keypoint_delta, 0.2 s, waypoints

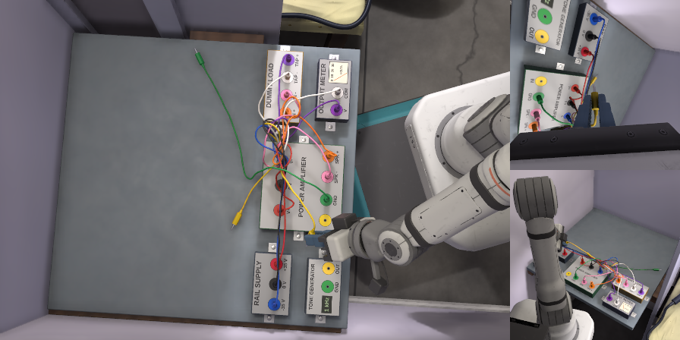R 110 1217 -16, -60 80 0, -75 -56 -34, 11. Base. Camera 1427, -1 100 10, 100 1 0

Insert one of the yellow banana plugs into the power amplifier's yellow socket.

R522516483493491533509507534 B500500500
